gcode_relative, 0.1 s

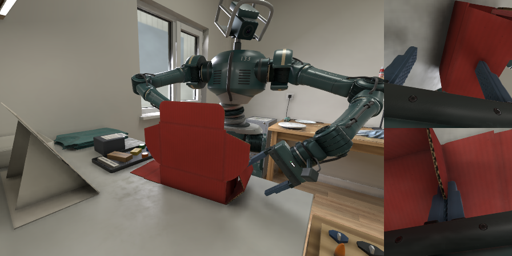R 460 -116 826, 38 -1 -93, -3 -100 0, 2. L 463 189 871, -2 -75 -66, -2 -66 75, 88. Base. Camera 988 218 1127, -88 -42 -22, -44 90 2

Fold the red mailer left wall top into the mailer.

T1 G91 G1 X0.0 Y0.0 Z0.0 A0.0 B0.0 C0.0 S0.0
T2 G91 G1 X0.0 Y-6.5 Z-2.1
